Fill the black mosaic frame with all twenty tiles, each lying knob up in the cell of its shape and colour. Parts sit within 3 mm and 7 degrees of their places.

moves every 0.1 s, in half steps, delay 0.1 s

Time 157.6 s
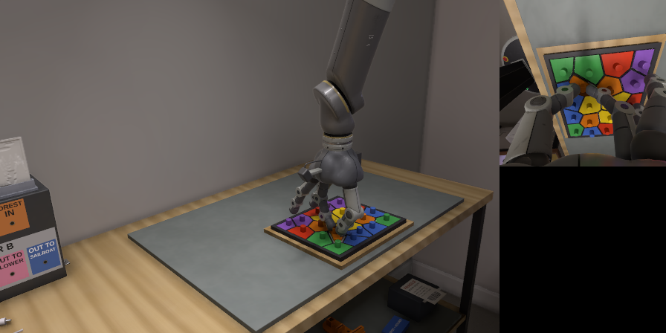C519 R544605461501600501448500585009t500483676i530611667m500516678r470610668e566453413

R500510500
R502506499
hold
hold
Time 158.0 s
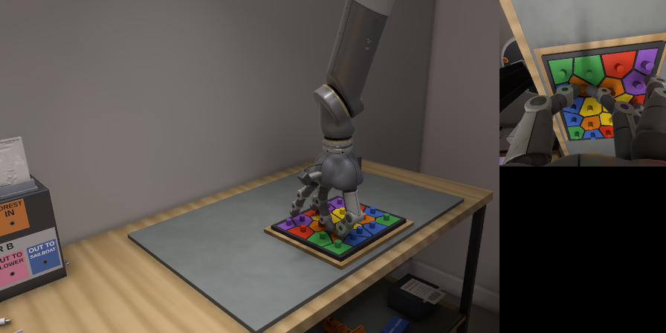C519 R544607461501600501448500585009t500483676i530611667m500516678r470610668e566453414

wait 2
R500502500t500503499i500500501m500496499
Rt500501500i500500501m500499500
Rt500499500i500499500m500501500
Rt500497500i500499500m500502500
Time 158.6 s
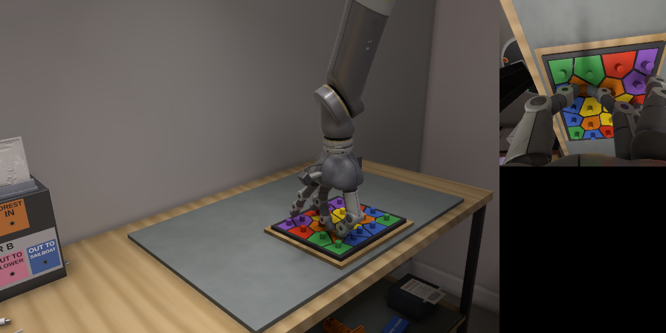C519 R544607461501600501448500585009t500483676i530611667m500516679r470610668e566453414

Rt500496500m500504500
R500498500t500494500m500505500
R500482500t500494500i500507495m500505500r500507495
R501464502i500510493m500502500r500510492
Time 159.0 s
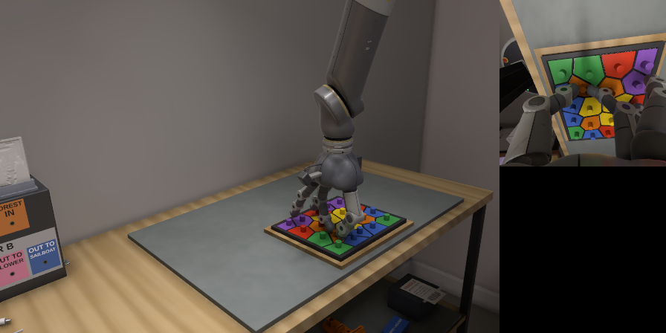C519 R544607461501600501448500585015t500481676i530610667m500519678r470610668e566453414

R506438511t500498500i500510493r500511492
R513418526i500507494r500508494
R522406544t500501500i500505496r500505496
R529404559498500501500
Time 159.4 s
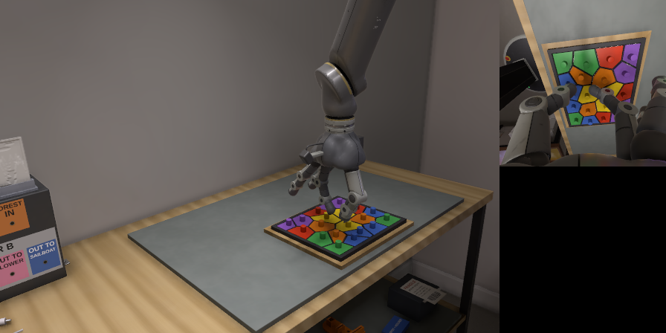C519 R546591465500600501448500585021t500477676i530621659m500521678r470623658e576443410

R533414566
R534428565
R526448548r500502498e518488506
R515468531e507496502
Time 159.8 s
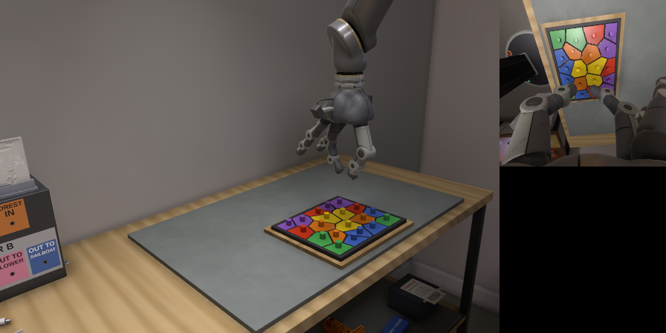C519 R553573479499600500448499585020t500478676i530624657m500521678r470623659e585437412

R507486515
hold
hold
Rr500503497
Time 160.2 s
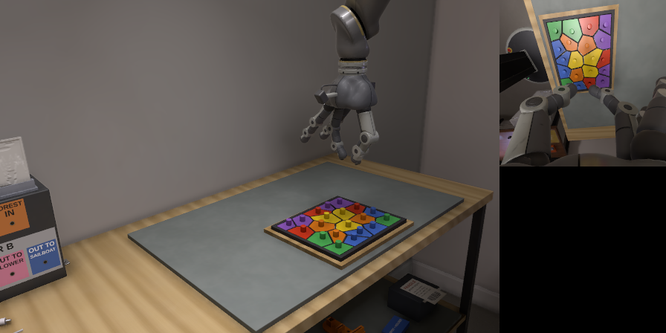C519 R554570482500600500448500585020t500478676i530624657m500521678r470623659e586437413

hold
hold
hold
R500500500
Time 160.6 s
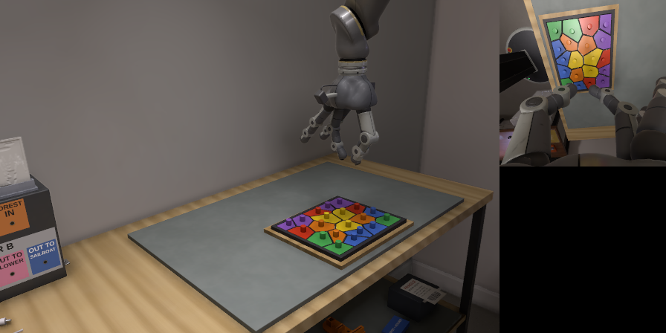C519 R554570481500600500448500585020t500478676i530624657m500521678r470622659e586437413

hold
hold
hold
hold
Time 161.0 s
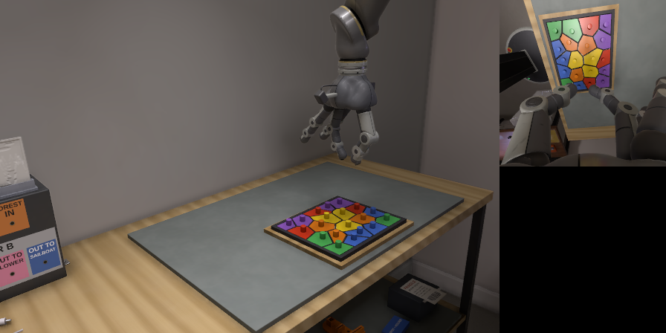C519 R554570481500600500448500585020t500478676i530624657m500521678r470622659e586437413

hold
hold
hold
hold
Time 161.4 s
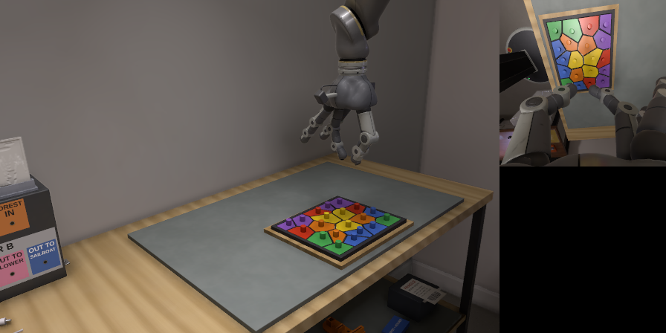C519 R554570481500600500448500585020t500478676i530624657m500521678r470622659e586437413

done
